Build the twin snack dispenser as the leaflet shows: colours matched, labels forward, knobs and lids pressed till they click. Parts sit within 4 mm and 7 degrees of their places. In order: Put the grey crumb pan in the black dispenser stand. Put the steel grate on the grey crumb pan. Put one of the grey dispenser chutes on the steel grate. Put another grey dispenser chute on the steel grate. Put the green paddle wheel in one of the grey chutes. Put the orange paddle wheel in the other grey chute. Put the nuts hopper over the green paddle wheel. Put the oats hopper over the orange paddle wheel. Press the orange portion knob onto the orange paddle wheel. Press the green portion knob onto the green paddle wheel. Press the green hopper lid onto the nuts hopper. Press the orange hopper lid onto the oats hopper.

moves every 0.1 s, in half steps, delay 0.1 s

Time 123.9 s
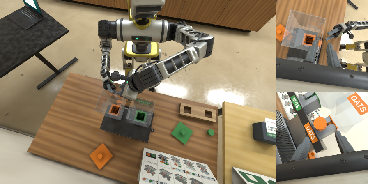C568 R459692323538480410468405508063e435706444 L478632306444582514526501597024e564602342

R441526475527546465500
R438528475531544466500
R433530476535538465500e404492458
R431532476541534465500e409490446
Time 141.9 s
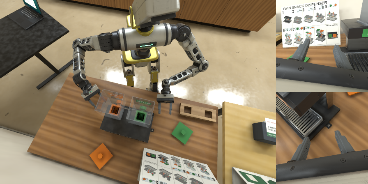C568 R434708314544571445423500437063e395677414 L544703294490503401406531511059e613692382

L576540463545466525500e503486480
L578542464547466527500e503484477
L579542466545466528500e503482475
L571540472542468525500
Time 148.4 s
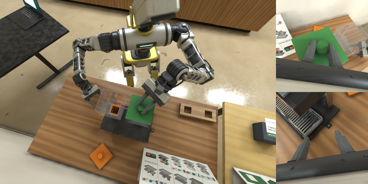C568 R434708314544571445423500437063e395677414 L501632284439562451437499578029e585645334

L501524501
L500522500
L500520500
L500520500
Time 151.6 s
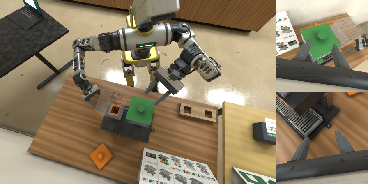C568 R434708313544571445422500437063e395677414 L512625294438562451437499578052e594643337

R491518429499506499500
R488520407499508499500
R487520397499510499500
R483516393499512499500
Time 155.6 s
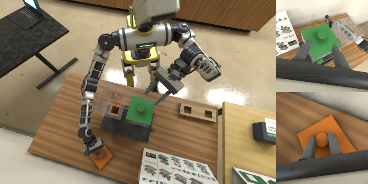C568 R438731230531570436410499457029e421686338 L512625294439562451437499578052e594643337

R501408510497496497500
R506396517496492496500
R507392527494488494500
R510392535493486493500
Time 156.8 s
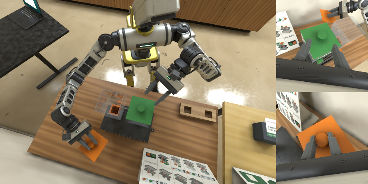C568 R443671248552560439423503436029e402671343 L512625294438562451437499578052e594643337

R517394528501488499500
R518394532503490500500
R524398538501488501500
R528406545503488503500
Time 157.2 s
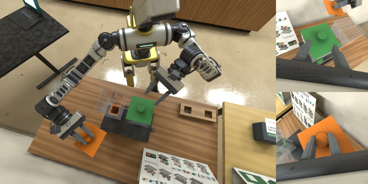C568 R447645256560560446430505429029e403661337 L512625294439562451437499578052e594643337

R531424554504488504500
R534444562503488506500
R540468573501486507500
R545488582501486510500
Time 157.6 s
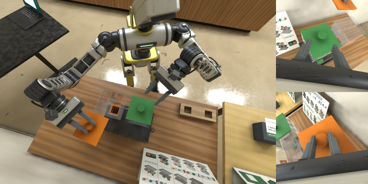C568 R452630265562562452435505424029e405653333 L512625294439562451437500578052e594643337

R548506590501488510500e479494518
R550518592503488511500e470494527 Le504494504
R544522583504490510500
R535520566504494507500
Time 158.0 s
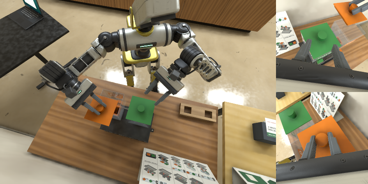C568 R463629285561568458443500418029e401652336 L512625294439562451437499578052e594642337

R521514538501496504500
hold
hold
hold
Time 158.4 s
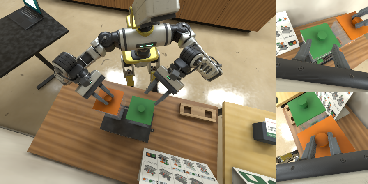C568 R468632295559571461446499416029e400652337 L512625294439562451437500578052e594642337

hold
R499498499500500497500
R499500499
R499510499
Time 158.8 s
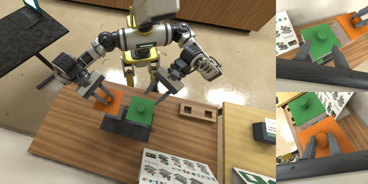C568 R468631294560570461446500416029e400652337 L512625294439562451437499578052e594642337

R500520500
R500524500
R500524500
R500522500
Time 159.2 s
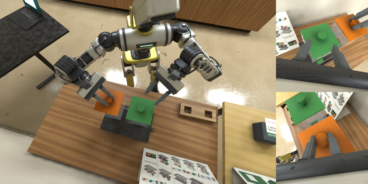C568 R468635294560570461446500416029e399654339 L512625294439562451437499578052e594642337

R500518500
R501524499
R501530499
hold
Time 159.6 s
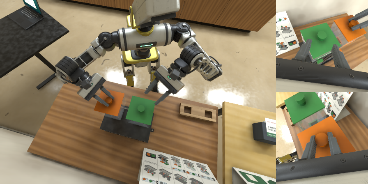C568 R468636294561568460446499416029e397656341 L512625294438562451437500578052e594642337

hold
R501524499
R500516500506500506500
R500508500
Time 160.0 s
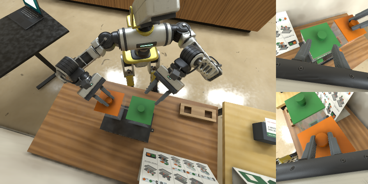C568 R468636294562567459446499416029e397656342 L512625294438562451437500578052e594642337

R500502500
hold
R500500500 L500500500
hold
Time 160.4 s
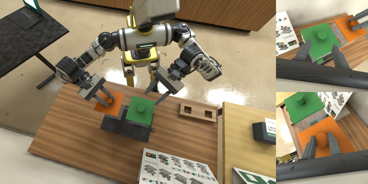C568 R468636294560569460446499416029e398655341 L512625294439562451437499578052e594642337

hold
R501500501503500500523
hold
hold
R500500500500500500500
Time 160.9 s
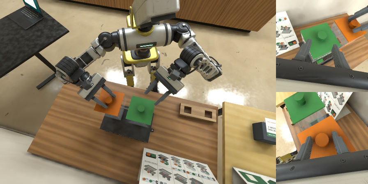C568 R468636294560570461446500416052e398655340 L512625294438562451437500578052e594642337

R493492504 L508492506
R480478511 L523478517
R466460520 L537462531
R456448530 L550450541
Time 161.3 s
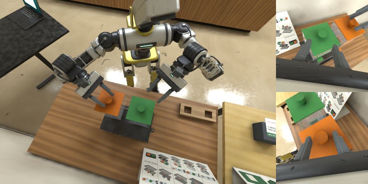C568 R466633296560570461446500416052e397654341 L515622296438562451437499578052e596641337

R451442533e475456526 L551448542
R449440534e473452530 L544456535
R451442530e476452530 L527470524
R456448527e480458528 L513486510e504492504
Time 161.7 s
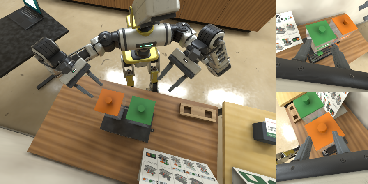C568 R455621303560570461446500416052e393646345 L525612304438562451437500578052e601636341

R469462520e486468523
R484482510
hold
hold
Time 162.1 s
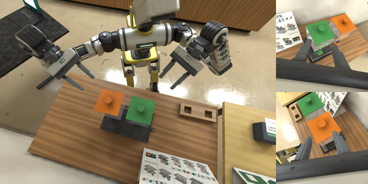C568 R450614306560570461446500416052e390639350 L526611305438562451437500578052e602634341

hold
hold
hold
hold
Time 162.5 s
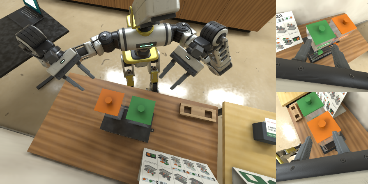C568 R450614306560570461445500416052e390639350 L526611305438562451437499578052e602634341

hold
hold
hold
hold
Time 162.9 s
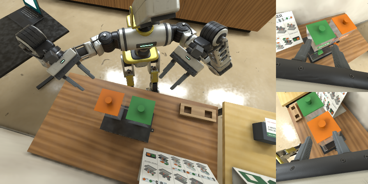C568 R450614306560570461445500416052e390639350 L526611305438562451437499578052e602634341

done
